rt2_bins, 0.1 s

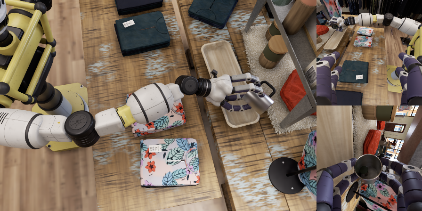R 1226 47 147, 92 20 -34, 28 28 92, 76, tips 30 -54 233, 29 47 233, -29 48 234, -29 -52 234. L 411 427 405, 38 -69 -61, -87 -49 1, 202, tips 29 117 235, 29 -117 234, -29 -117 234, -29 117 234. Camera 923 -528 1287, -10 35 -93, 98 21 -2

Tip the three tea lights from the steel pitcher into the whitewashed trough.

0 128 130 127 116 122 132 178 128 128 128 128 128 128 128 128 128 128 128 128 128 128 128 128 128 128 0 128 128 128 128 128 128 128 128 128 128 128 128
